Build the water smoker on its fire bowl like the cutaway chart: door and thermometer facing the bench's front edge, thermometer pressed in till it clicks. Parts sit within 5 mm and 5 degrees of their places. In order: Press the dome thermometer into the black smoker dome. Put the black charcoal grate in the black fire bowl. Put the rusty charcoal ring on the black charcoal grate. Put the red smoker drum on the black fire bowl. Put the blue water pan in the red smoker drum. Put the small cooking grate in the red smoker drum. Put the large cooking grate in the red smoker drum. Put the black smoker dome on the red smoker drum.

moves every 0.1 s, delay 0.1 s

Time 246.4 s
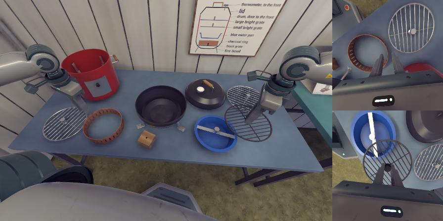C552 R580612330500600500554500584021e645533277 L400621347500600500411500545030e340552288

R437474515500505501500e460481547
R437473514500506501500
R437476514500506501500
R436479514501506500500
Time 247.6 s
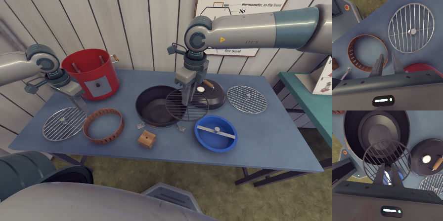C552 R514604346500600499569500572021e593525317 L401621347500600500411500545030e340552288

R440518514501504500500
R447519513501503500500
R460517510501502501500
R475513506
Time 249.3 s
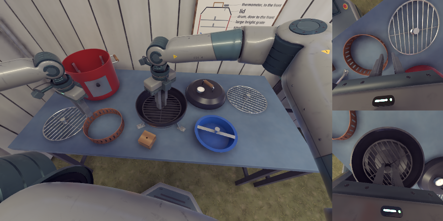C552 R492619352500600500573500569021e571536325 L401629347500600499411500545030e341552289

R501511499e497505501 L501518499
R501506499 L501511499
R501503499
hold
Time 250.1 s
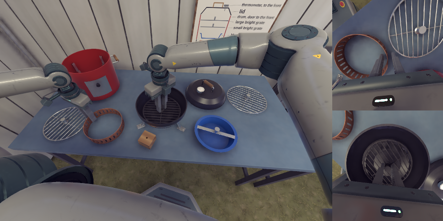C552 R492625352500600500573500569040e571538325 L401638347500600500411500545010e341551290

L501499499
hold
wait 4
R501498498
hold
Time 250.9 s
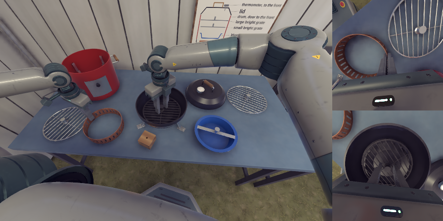C552 R492625352500600500573500569040e571538325 L401638347500600500411500545003e341551290

hold
hold
R500492499 L500490499
R500483499 L501480499
R501466499 L506461500
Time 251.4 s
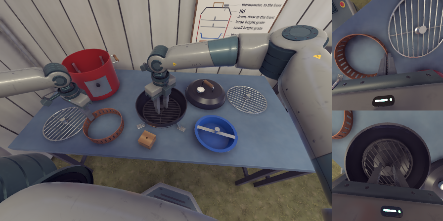C552 R492624352500600500573500569040e571537325 L401637347499600500411499545003e341551290

R503453498500501500500 L512446500
R511448495500505500500 L518435502
R521454489500509500500 L522432503
R537466483500513500500 L530435505
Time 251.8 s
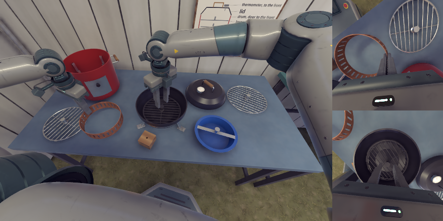C552 R493612352500600500574500568040e573530324 L404623348499600500411499545003e341550291

R549479477500516500510 L538440506
R558490474500517500500 L549450508e524467545
R561497472499517500500 L558460510e530464550
R562502472499517500500 L565474511e538465555
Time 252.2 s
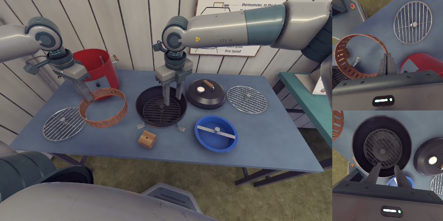C552 R507603346500600501584500555050e588523319 L415603350499600500411499545003e346540301

R562504472499517500500 L569485512500500499500e542465554
R562506471499518500500 L570494513e548469554
R562507471499518499500 L571500513e552472552
R561510472499518499500 L571505513e555477550
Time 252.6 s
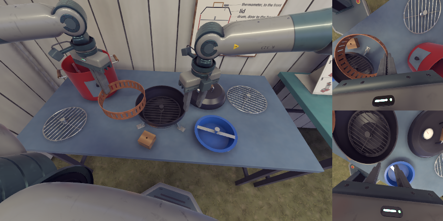C552 R527604337499600501593500537050e607522310 L436596354499600500410499545003e360528320

R559513473499517499500 L570509512e557483547
R554519475500516500500 L566512512e557489543
R546523478500514500500 L560514511e553495537
R531523484500511500500 L546514508e541499527
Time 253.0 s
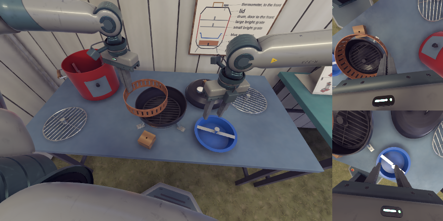C552 R549609327500600500599500515050e628525295 L462600359498600500410499544003e384520339

R518519491499508500500 L530512505
R507512496 L515508503
R501505498
hold
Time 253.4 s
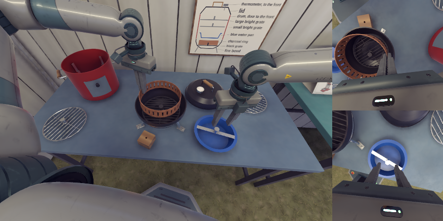C552 R555615324499600500600501506050e631528292 L471603361499600500411499545003e390520343

hold
L500498499500500499500
hold
L500502499
L500508499
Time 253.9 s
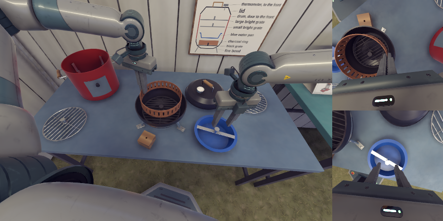C552 R555616324500600500600500506050e632528293 L472604362500600500411500545003e391521344

L500519499
L500530500500500498500
L500535500
L500533499
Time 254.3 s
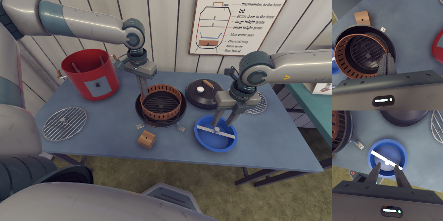C552 R555616324500600500600500506050e631528293 L472611362500600500410500545003e391524345

L500524499e505513505
L500516499e503507503
L500509499
hold
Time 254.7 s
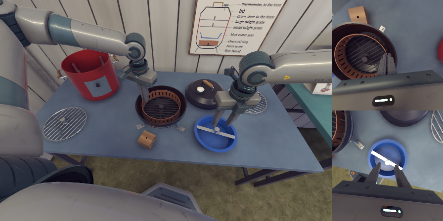C552 R555616324500600500600500506050e632528293 L472620362501600500411501545003e391529346

L500501499500500500513
hold
hold
hold
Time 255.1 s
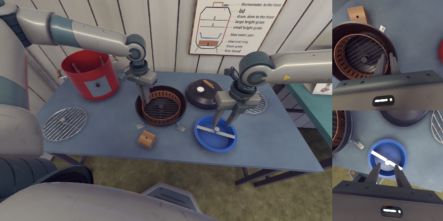C552 R555616324500600500600500506050e632528293 L472621362501600500411501545016e391529346

hold
hold
L500491499
L500482499
L497468500500501500500
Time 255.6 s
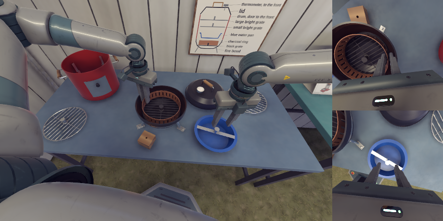C552 R555616324500600500600500506050e632528293 L472619362501600500411501545016e391529346

L492458501500502500500
L477454506500506500500
L463455511500510500520e470487477
L451459515500514500500e464493473
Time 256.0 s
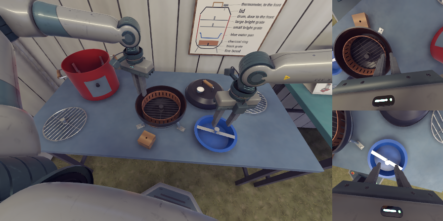C552 R555616324500600500600500506050e631528293 L468606363501600500412501548016e387524343

L446462517500516501500e463496472
L444464517500517501500e465500472
L443466517500517501500e468502473
L443466518500518501500e471503474
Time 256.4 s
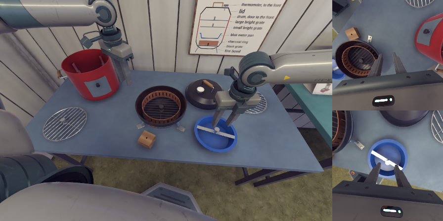C552 R555616324500600500600500506050e632528293 L448593370501600500424501565036e371523330

L442467518500518501500e474505476
L442467518500519501500e478503478
L441469518500518502500
L440473518501518502500
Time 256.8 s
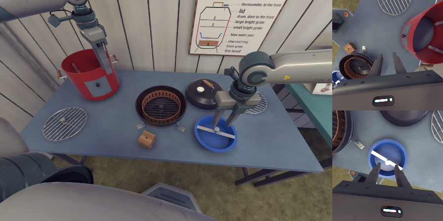C552 R555616324500600500600500506050e632528293 L431583376502600500438501578036e364524324

L439479519501516502500
L442492518501515501500
L449505516500513501500
L464515511500509501500
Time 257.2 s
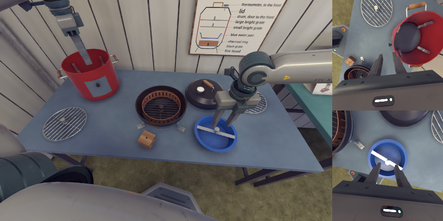C552 R555616324500600500600500506050e632528293 L411577382501600500454501589036e358527318

L479516506500506502500
L492511502
L498505500
hold
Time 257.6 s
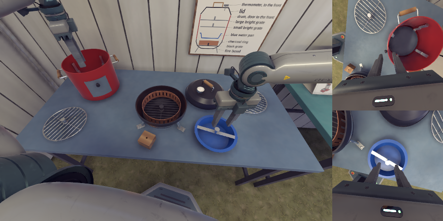C552 R555616324500600500600500506050e632528293 L403582384500600499460501592036e356530316

L500499499501500500500
hold
hold
L501505499e501498501
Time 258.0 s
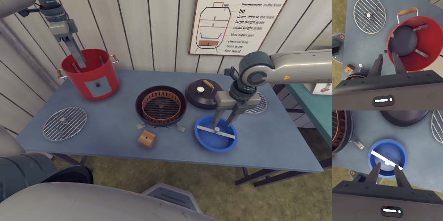C552 R555616324500600500600500506050e632528293 L403583385500600500460500592036e356531315

L501514499
L500529500
L500541500
L499544499
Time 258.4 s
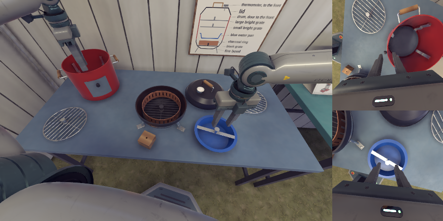C552 R555616324500600500600500506050e632529293 L403589385500600500460500592036e355531315

L500540499
L500529499
L501520499
L501510499
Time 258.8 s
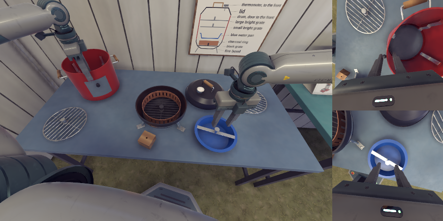C552 R555616324500600500600500506050e632529293 L403603385500600500460500592036e354537315

hold
hold
hold
L501499499500500500464
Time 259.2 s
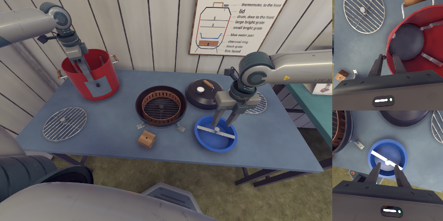C552 R555616324500600500600500506050e632529293 L403604385500600500460500592036e354537315

hold
hold
hold
hold
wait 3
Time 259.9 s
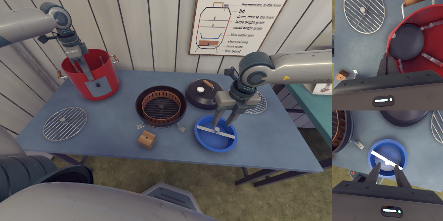C552 R555616324500600500600500506050e632529293 L403604385500600500461500592003e354537315

L500495499
L501488499
L504476496500500500500e503490502
L512463491501502501500
L523455484503504501500
R502499498501500500500 L535449475505507502500
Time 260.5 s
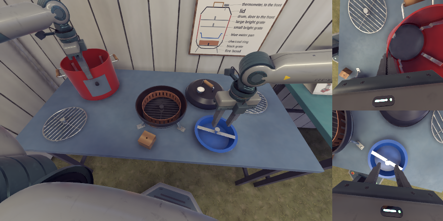C552 R555616324500600499600500506050e632528292 L405598383501600496461504592003e356533315

L542451469505509501500
L547454465504511501500
L548457464503512500500e510480507
L549458464503512501500e513475509
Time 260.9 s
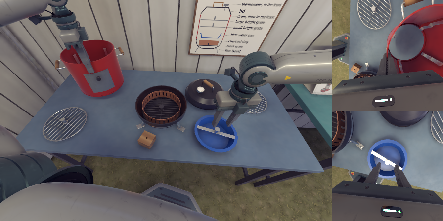C552 R556616324500600500600500506050e632528292 L418583373500600497470503595003e358528317

L548457464504512501500e516473510
L548456465504512501500e518471511
L550460464504512500500e521471512
L553469462504512500500e524471514
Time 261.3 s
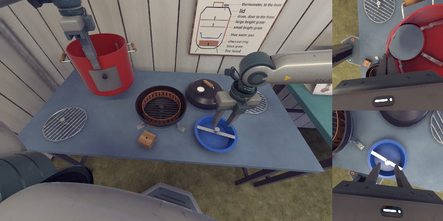C552 R555616324500600500600500506050e632528292 L432572362500600497482503598003e362521320

L555479459504512500500e527472516
L557487458504513500500e531472518
L558492458504513500500e535472519
L558495458504512500500e540471520
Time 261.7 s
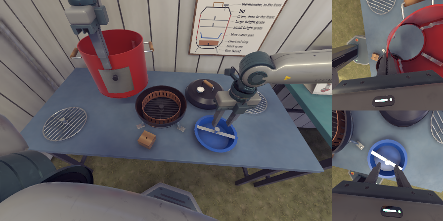C552 R555616324500600500600500506050e632528292 L450564349500600497496503600003e370512325

L558496457504511500500e545470520
L558496457504511500500e549469520
R500499498 L557498458504510499500e552471518
L554500460504509499500e554473517
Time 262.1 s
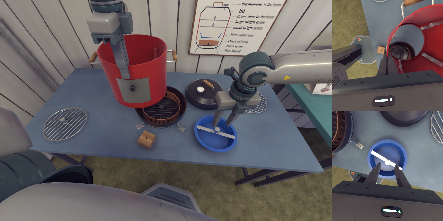C552 R555616324500600500600500506050e632528292 L468564335499600497509503600003e385503332

L545502467503507499500e547478513
L533503476503505499500e537484509
L520503486e523491505
L509501494504501499500e511495502
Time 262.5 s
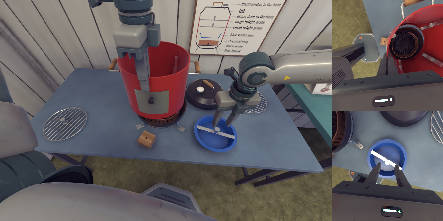C552 R555616324500600500600500506050e631528293 L484566324499600497519504598003e400496337

L503498498e504497500
Le501497499
L501496500505500499500
L501496500506500499500
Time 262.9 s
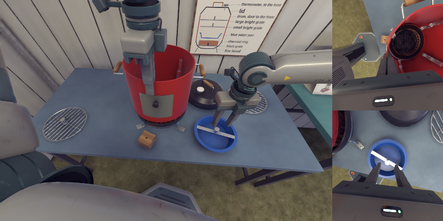C552 R555616324500600500600500506050e632528293 L486567322499600497520504598003e403495338

hold
L500496500506500499500
hold
hold
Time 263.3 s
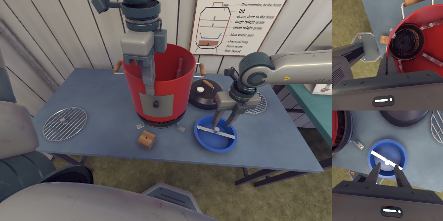C552 R555616324500600500600500506050e631528293 L486567322499600499520502598003e403495338

R500508500 L500501501505501499500
R499517500 L499507501
R499530500e495517508 L499512502506501499500
R499537500 L498514502
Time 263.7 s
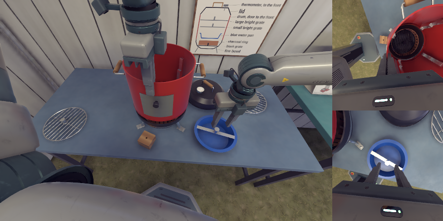C552 R555618324500600500600500506050e631530293 L486568323500600500520500598003e403495338

R499534500 L499512502505500499500e500506504
R500525499 L500509500e500505504
R500513499 L500507499e501503503
L500505499e501501501
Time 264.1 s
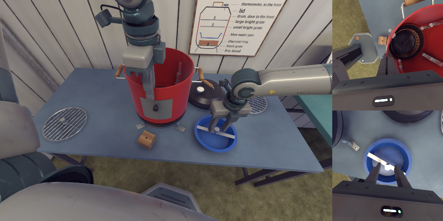C552 R555630325500600500600500506050e630537295 L486574323500600501521499598003e403498340

Le501500500
Le501499499
R500499499500500500460 Le501499500
R500500500500500500460 Le501498500
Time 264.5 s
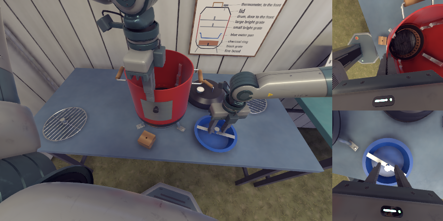C552 R555631325500600500600500506050e630537296 L486575323500600502521498598003e403499341

R500500500500500500467 Le501498500
Le501498499
L500503500500500500522e501498499
R500500499 Le501498499
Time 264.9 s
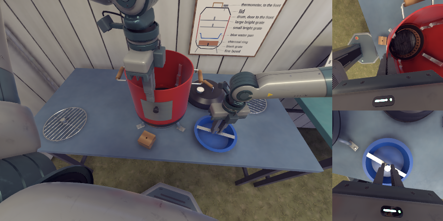C552 R555631325500600500600500506021e630537296 L486575323500600502521498598003e403499341

L500502500
hold
hold
hold
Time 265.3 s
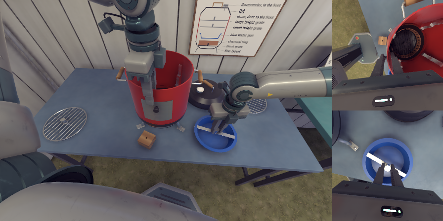C552 R555631325500600500600500506021e630537296 L486576323500600501521499598025e403498340

R500492499 L500490499
R501483498 L500480499
R504465494500499500500 L499463499
R508451488 L495452499
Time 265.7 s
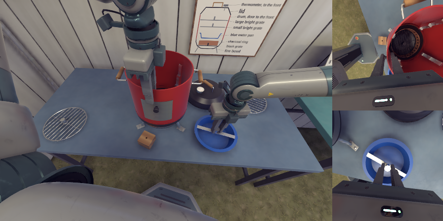C552 R555628324500600500600500506021e631535295 L486572323500600501521499598025e403496338

R509439484500498500500 L480451500
R508434483500497500500e510460477 L462460501500499500526e461498476
R505432484500496500500e505459478 L445475503
R502431485e502459479 L434488504
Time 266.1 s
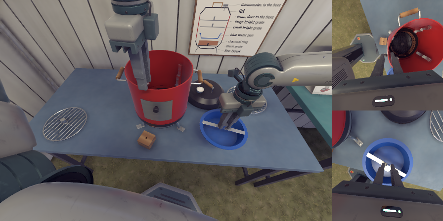C552 R557612321499600500600501508021e634526289 L480559324501600502520498598036e396493334

R499431486500497499500e500461481 L430502505500499501500
R497431488500497500500e497462482 L431514506
R494431490500496500500 L435526507500498501500
R492431492500496500500 L438534509
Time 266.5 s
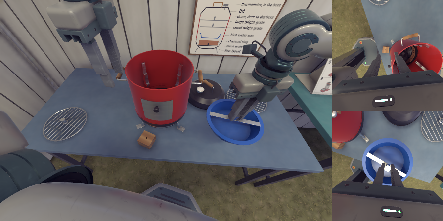C552 R558589316500600500599500512021e635512282 L459557326501600502519498598051e375503324

R488431494500496500500 L440539510500498501500
R483432497500496500500 L442541510
R477435502500496500500e474464502 L443542510500498501500
R471439506500496500500 L443542510
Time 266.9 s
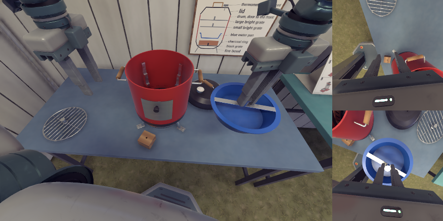C552 R555567314500600500599500517021e632500278 L439569330501600501517499598051e357521314

R463446513500496500500 L443542510500498501500
R456454519500496500500 L442542510
R450465525500496500500 L443541510
R447475530501496500500 L442541511500499501500
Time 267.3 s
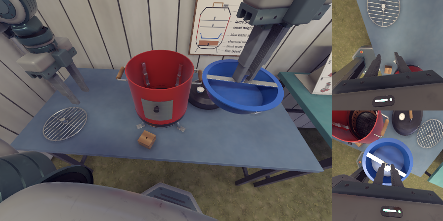C552 R543548318500600500598500521021e620489283 L420584333501600501516499599051e345539299

R445485533501497500500e443489532 L442540511500498501500
R444493535501497500500e441494532 L443541511e487532457
R444500536501497500500e441499532 L443541511501498501500e490529460
R444504537501496501500e441504532 L443541511e493525463
